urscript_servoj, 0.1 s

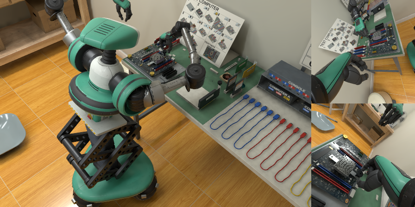R joints 112 24 -82 85 114 -70 -35, 522 57 930, 0 0 -100, -9 100 0, 19, tips 15 23 124, 15 71 126, 7 44 74, -10 40 65, -21 39 59. L joints 28 126 -7 100 158 -70 -63, 455 364 1025, 1 0 -100, -49 87 0, 13, tips 15 -33 125, 24 -61 126, 7 -61 126, -10 -41 66, -21 -39 59. Torso joints 130. Base. Camera -416 -951 1964, 44 51 -74, 76 -65 -1
servoj([1.9461, 0.4219, -1.4240, 1.4864, 1.9967, -1.2213, -0.6186]) # right
rq_move(203) # right
set_thumb([0.015, 0.023, 0.124]) # right
set_index([0.015, 0.071, 0.126]) # right
set_middle([0.007, 0.044, 0.074]) # right
set_ring([-0.010, 0.040, 0.065]) # right
set_little([-0.021, 0.039, 0.059]) # right
servoj([0.4834, 2.2002, -0.1274, 1.7414, 2.7606, -1.2230, -1.1012]) # left
rq_move(220) # left
set_thumb([0.015, -0.033, 0.125]) # left
set_index([0.024, -0.061, 0.126]) # left
set_middle([0.007, -0.061, 0.126]) # left
set_ring([-0.010, -0.041, 0.066]) # left
set_little([-0.021, -0.039, 0.059]) # left
set_torso([0.130])
set_base([0.000, 0.000, 0.0000])

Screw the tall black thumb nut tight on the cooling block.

servoj([1.9065, 0.2421, -1.3700, 1.1915, 2.1361, -1.5250, -1.1509]) # right
rq_move(204) # right
set_index([0.015, 0.070, 0.126]) # right
set_middle([0.006, 0.044, 0.075]) # right
set_ring([-0.010, 0.040, 0.066]) # right
servoj([0.4873, 2.2006, -0.1286, 1.7411, 2.7613, -1.2254, -1.1008]) # left
rq_move(219) # left
set_thumb([0.015, -0.032, 0.125]) # left
set_middle([0.007, -0.060, 0.126]) # left
set_little([-0.021, -0.040, 0.059]) # left
set_base([0.000, 0.000, -0.0004])
